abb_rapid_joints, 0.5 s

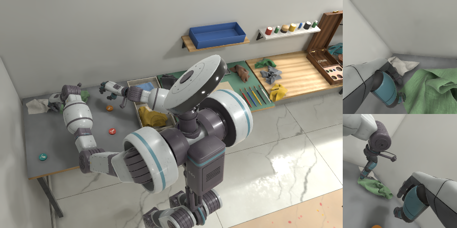R joints 47 27 -50 97 0 -38 44, 786 4 99, 48 19 -86, 80 32 51, 30, tips 21 33 153, 30 83 154, 6 83 154. L joints 52 12 -20 67 -9 -77 54, 877 275 26, 0 1 -100, -76 -65 -1, 26, tips 22 -35 153, 30 -82 155, 6 -81 154. Torso joints 524. Base. Camera -381 511 1531, 45 -42 -78, -58 -81 10
T_ROB_R: MoveAbsJ [46.6,26.9,-49.8,96.6,-0.4,-38.2,43.9], vmax, fine, tool0;
T_ROB_R: g_MoveTo 30.1;
T_ROB_R: Set_thumb [21.4,32.8,152.9];
T_ROB_R: Set_index [29.7,83.5,154.0];
T_ROB_R: Set_middle [5.9,83.2,154.3];
T_ROB_L: MoveAbsJ [52.3,12.1,-19.6,67.3,-9.0,-76.5,54.3], vmax, fine, tool0;
T_ROB_L: g_MoveTo 25.8;
T_ROB_L: Set_thumb [21.6,-35.1,152.8];
T_ROB_L: Set_index [29.9,-81.8,154.5];
T_ROB_L: Set_middle [5.8,-80.8,154.3];
Set_torso [523.7];
Set_base [0.0,0.0,0.0];

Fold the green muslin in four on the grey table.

T_ROB_R: MoveAbsJ [46.6,26.8,-49.8,96.6,-0.4,-38.1,43.9], vmax, fine, tool0;
T_ROB_R: Set_thumb [21.5,32.7,152.9];
T_ROB_R: Set_middle [5.9,83.3,154.3];
T_ROB_L: MoveAbsJ [53.2,12.3,-22.8,66.2,-10.1,-80.1,62.9], vmax, fine, tool0;
T_ROB_L: g_MoveTo 26.4;
T_ROB_L: Set_thumb [21.7,-34.6,152.9];
T_ROB_L: Set_index [29.9,-81.2,154.3];
T_ROB_L: Set_middle [5.8,-81.1,154.4];
Set_base [-0.1,0.1,0.0];
